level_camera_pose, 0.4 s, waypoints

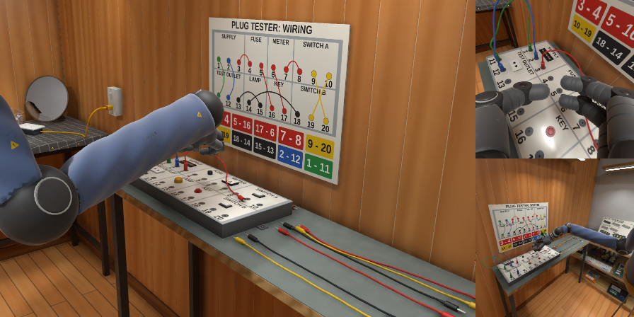R -110 392 1343, -5 56 83, 100 -4 8, 13, tips 0 -19 159, 15 17 160, -15 17 160. Base. Camera 546, 0 30 95, 100 -1 0
R472598586495556583600496508013t500500500i500500500m500500500 B500500500

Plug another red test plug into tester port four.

R485596575490588547595496530013
